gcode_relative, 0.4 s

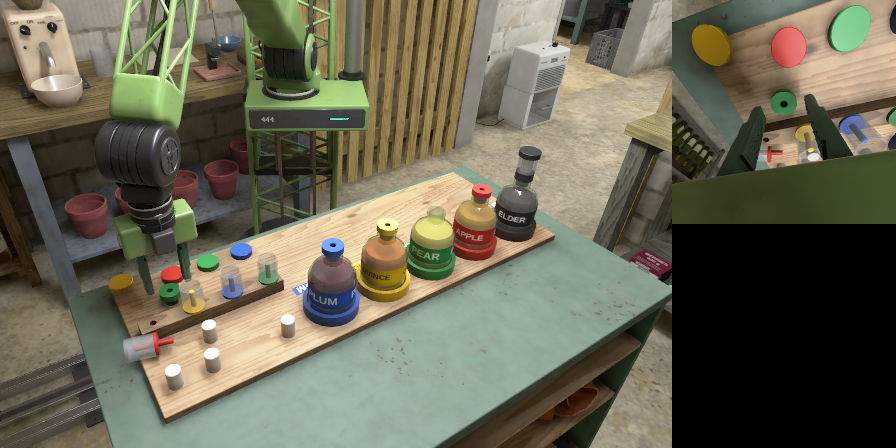R 901 -197 56, 0 0 -100, -49 87 0, 51. Base. Camera 1564 29 638, -82 6 -58, 6 100 2

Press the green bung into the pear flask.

G91 G1 X-0.4 Y0.7 Z-19.3 A0.0 B0.0 C0.0 S42.3
